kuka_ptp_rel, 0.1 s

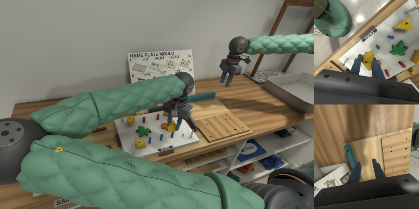R joints 122 41 -111 113 -68 82 -26, 683 -126 181, 0 0 -100, -100 -4 0, 33. L joints 125 65 -114 139 105 -85 20, 501 265 120, -1 1 -100, 77 64 0, 28. Torso joints 484. Camera 26 570 647, 73 -33 -60, -35 -93 9

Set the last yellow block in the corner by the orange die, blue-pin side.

L: PTP_REL {A1 -0.73, A2 -2.47, A3 -0.52, A4 -0.07, A5 -0.50, A6 1.91, A7 4.13}
L: GRIP(0.0)
